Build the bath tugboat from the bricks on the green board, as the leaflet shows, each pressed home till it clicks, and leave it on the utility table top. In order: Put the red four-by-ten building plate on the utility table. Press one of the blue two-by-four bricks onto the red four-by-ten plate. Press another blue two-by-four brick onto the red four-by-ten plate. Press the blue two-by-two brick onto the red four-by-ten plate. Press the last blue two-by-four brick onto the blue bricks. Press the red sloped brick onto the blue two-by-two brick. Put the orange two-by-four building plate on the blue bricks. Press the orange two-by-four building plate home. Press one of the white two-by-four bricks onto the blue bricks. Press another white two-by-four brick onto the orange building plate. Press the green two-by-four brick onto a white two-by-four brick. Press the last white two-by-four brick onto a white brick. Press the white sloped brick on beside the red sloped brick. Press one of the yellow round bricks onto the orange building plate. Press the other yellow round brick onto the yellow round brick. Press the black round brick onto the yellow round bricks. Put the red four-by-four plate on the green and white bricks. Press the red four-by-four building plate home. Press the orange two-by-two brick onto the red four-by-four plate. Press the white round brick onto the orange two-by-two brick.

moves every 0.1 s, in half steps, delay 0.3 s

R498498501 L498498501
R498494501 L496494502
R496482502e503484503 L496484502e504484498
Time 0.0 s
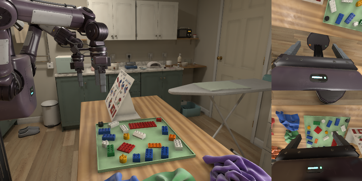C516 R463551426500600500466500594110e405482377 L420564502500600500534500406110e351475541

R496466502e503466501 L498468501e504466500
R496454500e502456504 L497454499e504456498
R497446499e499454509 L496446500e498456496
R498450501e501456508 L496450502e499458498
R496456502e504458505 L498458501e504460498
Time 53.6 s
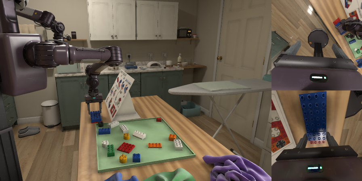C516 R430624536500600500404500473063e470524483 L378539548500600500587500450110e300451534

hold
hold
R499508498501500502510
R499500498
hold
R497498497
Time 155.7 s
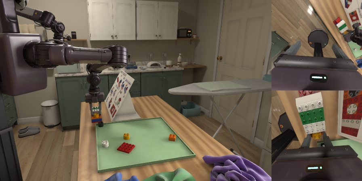C516 R437614514500600500599500516041e478521459 L378539549500600500587500450110e300450534

R556494433e503494403 Le504502505
R563500428
R564506425
R563508428
R563510428500502500500
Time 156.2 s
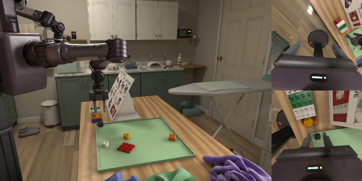C516 R449609500500600500599500516041e478516438 L378539548500600500587500450110e300451535

R563510428
R562512426
R562512426
R563510428
R562510430
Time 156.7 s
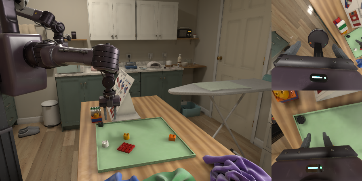C516 R467613480499600501599500515041e469521410 L378539549500600500587500450110e300451535

R557512435
R551514441
R536518457499502498500
R521520474
R508512488
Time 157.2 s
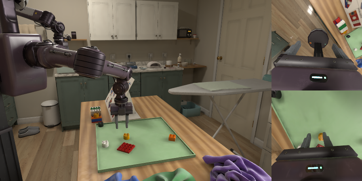C516 R483616462499600501599500515041e459522397 L378539549500600500587500450110e300451535

R500502496
hold
R497498499
R498502501
R498514501
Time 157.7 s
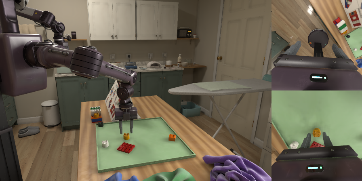C516 R487619458500600500599500514041e459522396 L378539549500600500587500450110e300451535

R497526499
R497526499
R497518499
hold
R497500499
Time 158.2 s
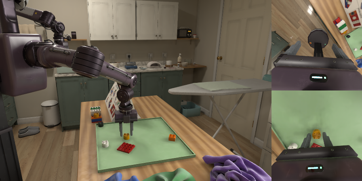C516 R487624458500600500599500514041e460521398 L378539549500600500587500450110e300451535

R498498501500500500482
hold
R497498499
hold
hold
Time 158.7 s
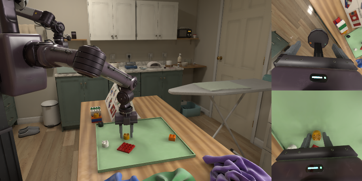C516 R487625458500600500599500514041e461521398 L378539549500600500587500450110e300451535

hold
R497494499
R498468501e492506492
R495444504e488508488
R476444521500496500500e497506497
R457458542500494500500e516494517
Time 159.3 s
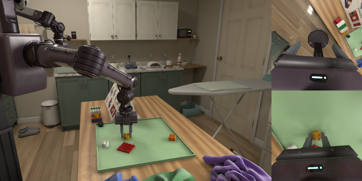C516 R487624458500600500599500514031e460522397 L378539549500600500587500450110e300451535

R445472560500492500500e532486534
R436482569498492501500e539492546
R432484570500492500500
R432484570500492500500
R432484570500492500500
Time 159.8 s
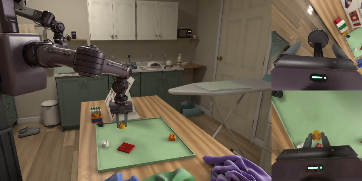C516 R477613469500600500598500519031e464521402 L378539549500600500587500450110e300451535

R432486570500492500500
R432486570501492502500
R433486572501490502500e532488597 Le506500500
R435488571500490500500
R435488571500492500500
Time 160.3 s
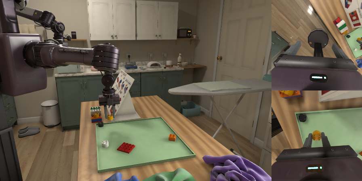C516 R459609488500600500597500526031e475520423 L378539549500600500587500450110e300451535

R436494564500494500500e509480605
R444498556502494499500e501472595
R456500545502494499500e495482576
R469506530500496500500e496498552
R485514515e497502529
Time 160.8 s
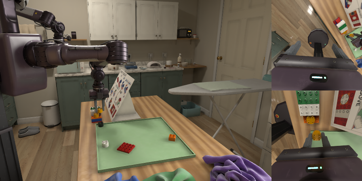C516 R442607507500600500594500533031e479515452 L378539549500600500587500450110e300450535

R494522502
R499520498
R499514498
hold
hold
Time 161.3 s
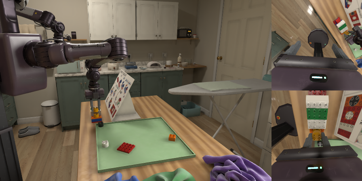C516 R437611513500600500593500536031e478515459 L378539549500600500587500450110e300450534

hold
R496500502
R496500506
R497502503
R498506501
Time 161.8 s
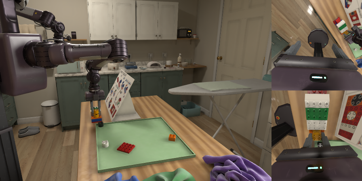C516 R437612513500600500593500536031e478516460 L378539549500600500587500450110e300451534

R497510499
R497510499
R497514499
R497516499
hold
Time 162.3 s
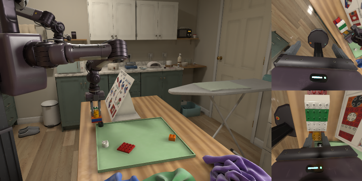C516 R437614514501600500593500536031e478516461 L378539548500600500587500450110e300450535

hold
R497506499501500502510
R497500499
R497498499500500500500
hold
hold
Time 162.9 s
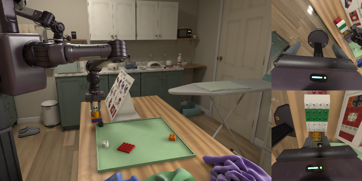C516 R437614514500600500593500536031e478517461 L378539549500600500587500450110e301451535

R497494497
R497476497
R502460495
R514468470500502500500
R526484443500504500500
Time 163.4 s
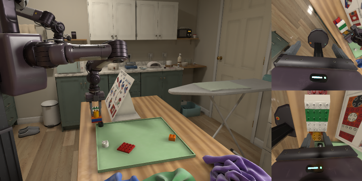C516 R436613514500600500593500536041e478516460 L378539549500600500587500450110e300451534

R535500429500504500500
R538512425500504500500
R529532440500506500500
R519546462
R508546483497502499500
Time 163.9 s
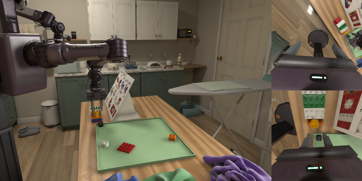C516 R443608502500600500594500533041e479516439 L378539549500600500587500450110e300451534

R500536496499502498500
R497520499500502500500
hold
hold
hold
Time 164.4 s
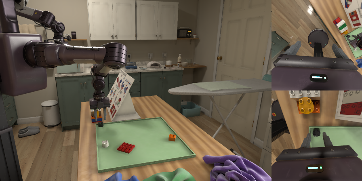C516 R447619495500600500595500530041e478520435 L378539549500600500587500450110e300451535

hold
hold
R496498502
hold
hold
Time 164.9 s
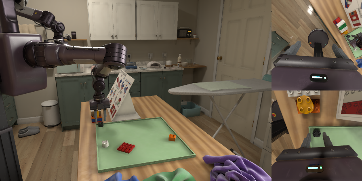C516 R447619494500600500595500530041e478520435 L378539549500600500587500450110e300451535

hold
R497514499
R497526499
R497524499e504500514
R497516499
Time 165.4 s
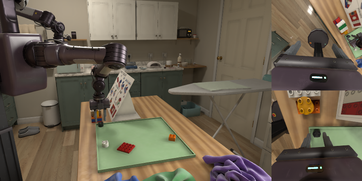C516 R447621495500600500595500530041e478520436 L378539549500600500587500450110e300451535

hold
hold
hold
R498500501500498500482
hold
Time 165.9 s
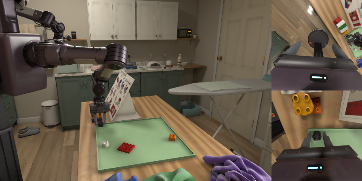C516 R447625494500600500595500530041e478521438 L378539549500600500587500450110e300450535

R497498499
hold
hold
hold
hold
hold
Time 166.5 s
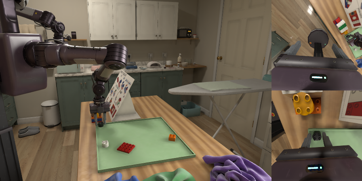C516 R447625495500600500595500531031e478521438 L378539549500600500587500450110e300450535

R499484498
R499456498
R496432502
R494424507499502498500
R484432524499504498500
R471448549500504500500
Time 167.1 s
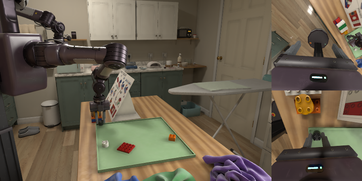C516 R447619495500600500595500531030e478519434 L378539549500600500587500450110e300450535

R465468565
R463488568500502500500e499478596
R466500558500504500500e494472587
R474502541e489478567
R484504524
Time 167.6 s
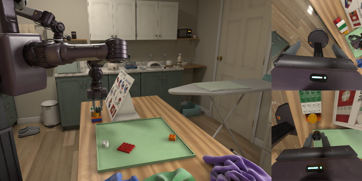C516 R441605506500600500596500528030e479513451 L378539549500600500587500450110e300451535

R492508508
R497508499
R499504498
hold
hold
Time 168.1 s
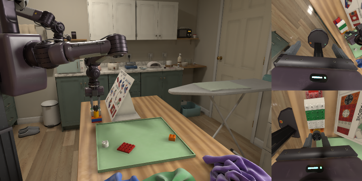C516 R436607514500600500596500527030e478511460 L378539549500600500587500450110e300451534

hold
hold
R496500502
R496504502
R498506501
R499508498
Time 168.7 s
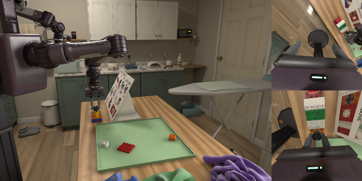C516 R436607514500600500596500527030e478511460 L378539549500600500587500450110e300451534

R497510499
R497514499
R497516499
R497512499
hold
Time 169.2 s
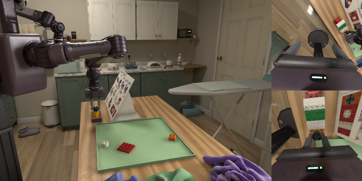C516 R436608515500600500596500527030e478512461 L378539548500600500587500450110e300451534

hold
R497506499500500500510
R497500499500500500511
R497498499
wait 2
R497496497
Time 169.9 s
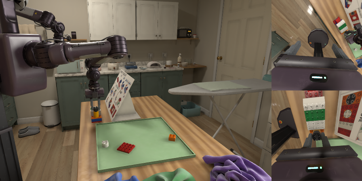C516 R436609515500600500596500527030e478512461 L378539549500600500587500450110e300451534

R497480497
R501464493500502500533
R521468467500508500500
R538484436500516500500
R551496415500522500500
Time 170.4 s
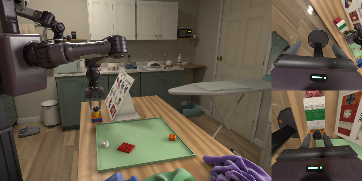C516 R436606514500600500596500526048e478511459 L378539549500600500587500450110e300451534

R555506409500522500500
R555512409500522500500
R556516411499524498500
R553518410497524499500
R552518413498524501500
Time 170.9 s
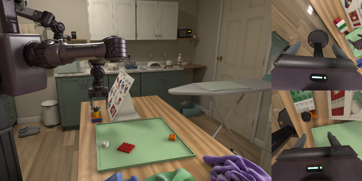C516 R449604495500600501600500510074e476517427 L378539548500600500587500450110e300451534

R554518412500524500500e439516402
R555518409499522498500e439498417
R557518409499522498500e443480431
R556516411499524498500e448468448 Le505500502
R556516411499524498500e451470456
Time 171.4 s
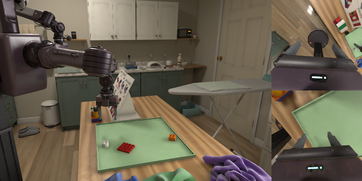C516 R464609471499600500599501487074e460522398 L378539549500600500587500450110e300451534

R555516414500522500500e457486464
R552516417500522500500
R545518427499520498500
R533524445499516498500
R520524465500512500500
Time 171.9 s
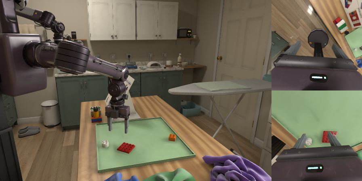C516 R480614446499600500594501466074e447516386 L378539549500600500587500450110e300451535

R508514483
hold
R497498499499500498500
hold
R497500499
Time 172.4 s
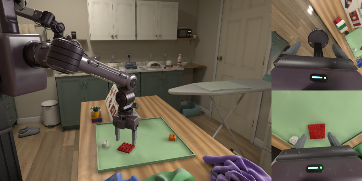C516 R487620436499600500590501455074e446516385 L378539549500600500587500450110e300451535

R497516499
R498534501
R498532501e515512509
R498522501
R497510499
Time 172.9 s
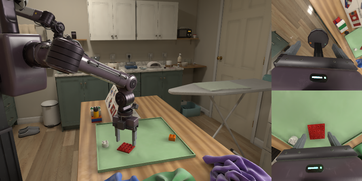C516 R487622435500600500589500455074e448516386 L378539549500600500587500450110e300451535

hold
hold
R498498501500500500480
R498498501
hold
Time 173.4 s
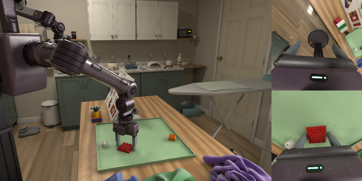C516 R487627436500600500589500455074e448517387 L378539549500600500587500450110e300450535

hold
hold
hold
R497494499
R497468499
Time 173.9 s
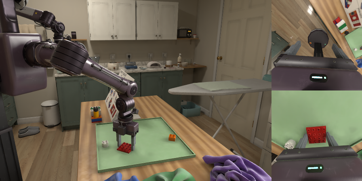C516 R487627436500600500589500455063e449517387 L378539549500600500587500450110e300450535

R493444505
R479442528500494500500
R464454554500484500500
R454466576500480500500e524508516
R448474587500480500500e538506529
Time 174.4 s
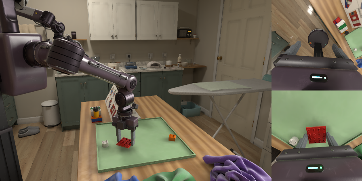C516 R485618438500600500590500457063e446516385 L378539548500600500587500450110e300450535

R445478591500480500500e554498546
R442480590500480500500e558502554
R442480590500480500500e561512561
R442480590500478500500
R443478591500478500500
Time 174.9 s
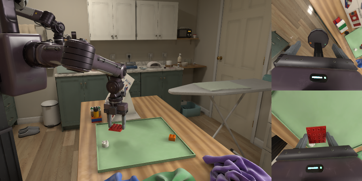C516 R472610462501600500597499475063e457516394 L378539549500600500587500450110e300451535

R443478591501480502500
R443478591501480502500
R444478589500480500500
R444482589500480500500e538502621
R442486590500478500500e527492625
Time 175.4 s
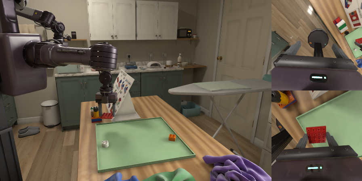C516 R457605487500600500600500495063e473520418 L378539549500600500587500450110e300451535

R443490591502478499500e514478626 Le503502503
R440494590503480501500e499464626
R445496586500482500500e491454621
R450498578500482500500e478448612
R460502560502486499500e478458581
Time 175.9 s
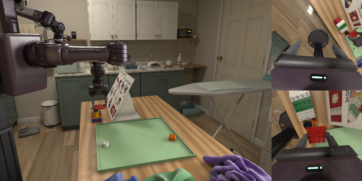C516 R442602512500600500599500515063e479516452 L378539549500600500587500450110e300451535

R474506541502490499500e480474556
R486522519e487498536
R495538504e495514519
R499536498
R499524498
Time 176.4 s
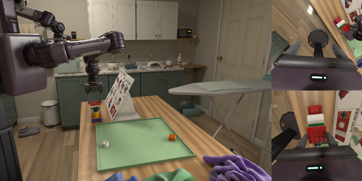C516 R433604527501600500597499526063e474507473 L378539549500600500587500450110e300451535

hold
R497502499
hold
hold
hold
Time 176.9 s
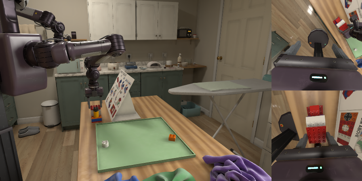C516 R433610527500600500597500526063e474510474 L378539549500600500587500450110e300451535

hold
R498498496
hold
R499498498
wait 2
R500500496
hold
R498504496500498500500
R498506496
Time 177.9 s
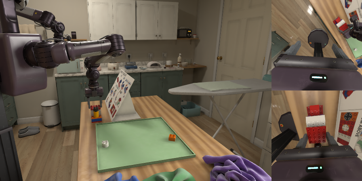C516 R433610527500600500597500526063e474510474 L378539549500600500587500450110e300451535

R499510498500500500500
R499510498
R499510498
hold
hold
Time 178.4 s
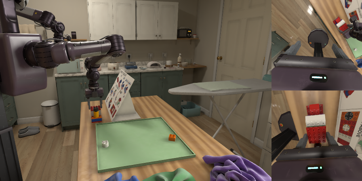C516 R433611526500600500596500527063e474511473 L378539549500600500587500450110e300451535

R499506498500500500510
R499500498
hold
hold
hold
R497498499
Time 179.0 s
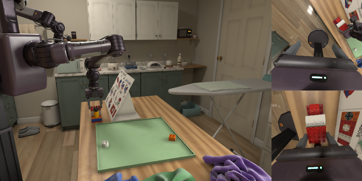C516 R433611526500600500596500527063e474511473 L378539549500600500587500450110e300451535

hold
R497496499
R497486499
R497476499
R499482498
hold
